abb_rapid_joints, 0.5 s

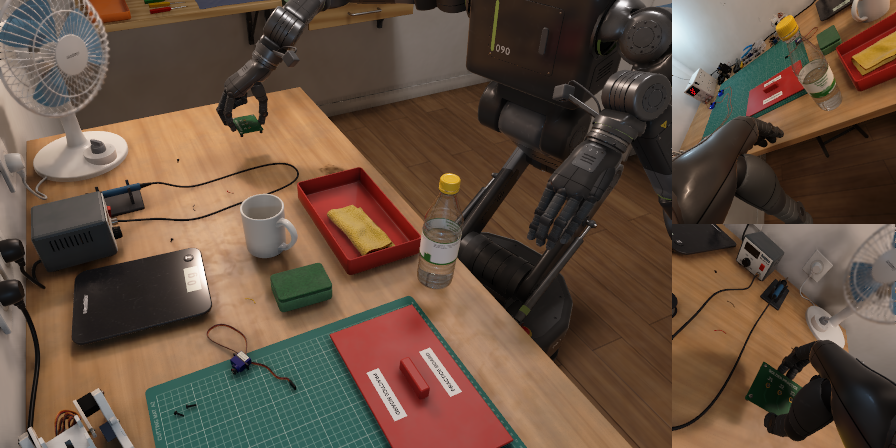R joints 74 71 -71 106 50 -67 60, 533 -398 89, 2 -1 -100, 94 -33 2, 52, tips 15 13 125, 23 80 126, 7 80 125, -10 41 61, -22 40 55. L joints 20 38 5 144 40 -112 29, 373 282 126, 0 0 -100, -100 0 0, 96, tips 15 12 123, 21 -106 124, 4 -106 125, -13 -107 122, -28 -104 102. Torso joints 210. Base. Camera 1092 549 677, -51 -58 -64, -75 66 0
T_ROB_R: MoveAbsJ [73.8,71.2,-71.1,105.9,49.7,-67.1,59.8], vmax, fine, tool0;
T_ROB_R: g_MoveTo 52.1;
T_ROB_R: Set_thumb [14.7,12.8,124.6];
T_ROB_R: Set_index [23.5,79.7,125.5];
T_ROB_R: Set_middle [6.5,80.0,125.0];
T_ROB_R: Set_ring [-10.0,41.0,60.5];
T_ROB_R: Set_little [-21.5,40.4,55.0];
T_ROB_L: MoveAbsJ [20.1,38.2,5.3,143.8,40.3,-111.7,29.5], vmax, fine, tool0;
T_ROB_L: g_MoveTo 96.0;
T_ROB_L: Set_thumb [15.0,12.0,123.1];
T_ROB_L: Set_index [21.1,-105.7,124.2];
T_ROB_L: Set_middle [4.0,-106.2,125.3];
T_ROB_L: Set_ring [-12.6,-106.9,121.5];
T_ROB_L: Set_little [-28.2,-104.4,102.2];
Set_torso [210.3];
Set_base [0.0,0.0,0.0];

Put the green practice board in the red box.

T_ROB_R: MoveAbsJ [76.1,62.3,-73.5,122.5,43.6,-84.5,78.0], vmax, fine, tool0;
T_ROB_R: g_MoveTo 37.3;
T_ROB_R: Set_thumb [15.4,16.4,124.3];
T_ROB_R: Set_index [23.3,78.2,125.4];
T_ROB_R: Set_middle [6.5,78.6,124.6];
T_ROB_R: Set_ring [-10.2,41.0,61.0];
T_ROB_R: Set_little [-20.9,39.9,55.4];
T_ROB_L: MoveAbsJ [20.0,38.2,5.3,143.8,40.3,-111.7,29.4], vmax, fine, tool0;
